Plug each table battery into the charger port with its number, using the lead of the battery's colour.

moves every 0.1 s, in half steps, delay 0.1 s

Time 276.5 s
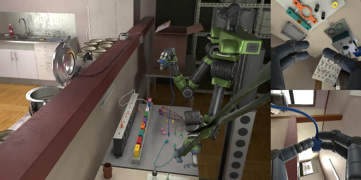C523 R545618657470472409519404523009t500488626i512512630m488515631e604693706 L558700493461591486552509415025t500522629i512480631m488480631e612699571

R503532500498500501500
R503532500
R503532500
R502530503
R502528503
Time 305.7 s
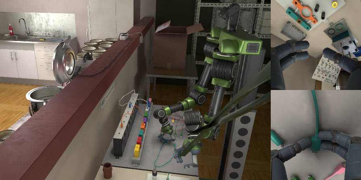C523 R559773645497600501412497547010t500485628i512512629m488514630e621699689 L558700493461591486552509415025t500522629i512480631m488480631e612699571

hold
hold
Rt500513493
hold
R504500502
hold
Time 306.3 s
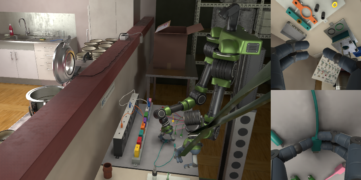C523 R559773646497600501412497547009t500487626i512511629m488514631e621699690 L558700493461591486552509415025t500522629i512480631m488480631e612699571

hold
hold
R501470504496504508500
R497440510488508518500
R487410527476520539500
R477396546466530559500
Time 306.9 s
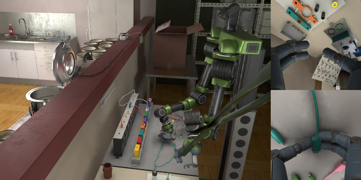C523 R558768646492600498413494549009t500487626i512511629m488514631e628700693 L558700493461591486552509415025t500522629i512480631m488480631e612699571

R466388566459538574500
R458382579458542579500
R452380584460542581500
R442382584461542580500
R426390578464540577500
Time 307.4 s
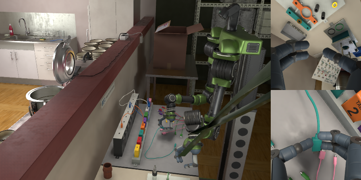C523 R551747658448584482435474571009t500487626i512511629m488514631e652702703 L558700493461591486552509415025t500522629i512480631m488480631e612699571

R408400574468540572500
R393414570472540567500
R381428571476538562500
R373442569479536560500
R368452570481534556500
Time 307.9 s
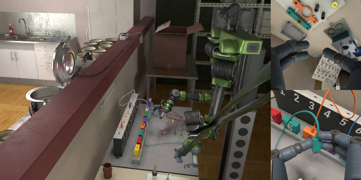C523 R531727672411544488472469591008t500487626i512511629m488514631e662701702 L558700493461591486552509415025t500522629i512480631m488480631e612699571

R363464569483534552500
R361474570482536547500
R358486570484538543500
R360500569485542538500
R380518559488542528500
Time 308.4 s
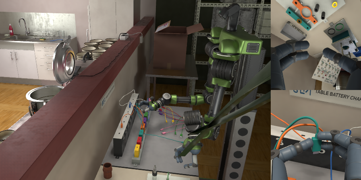C523 R503719686401510507505477597008t500487626i512511629m488515631e645702701 L558700493461591486552509415025t500522629i512480631m488480631e612699571

R405534546490540517500
R444532528496530508500
hold
R495508506
hold
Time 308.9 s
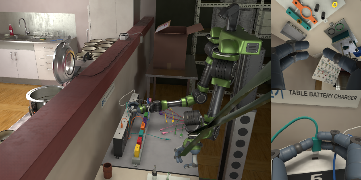C523 R485723696405497531531485594008t500487626i512511629m488515631e627701700 L558700493461591486552509415025t500522629i512480631m488480631e612699571

hold
hold
R500510500500506503500t500513492i500489494m500485492
R499522498499510506500
R500526500
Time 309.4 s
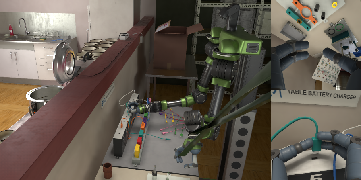C523 R485724696405497532532485593008t500488626i512511629m488515631e626700700 L558700493461591486552509415025t500522629i512480631m488480631e612699571

R500522503500506503500
R500514503
R500510503
R501512502
R501512502
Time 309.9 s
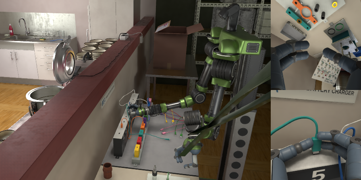C523 R484728696407495536536486592008t500488626i512511629m488515631e624700699 L558700493461591486552509415025t500522629i512480631m488480631e612699571

R502516503
R504518502
R504522502
R502526503
R502530503
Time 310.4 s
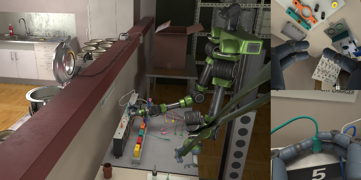C523 R484729695407494536536486592008t500488626i512511629m488515632e623700699 L559700493461591486552509415025t500522629i512480631m488480631e612699571

R502532503
R502530503
R502522503
R502514503
R504506505
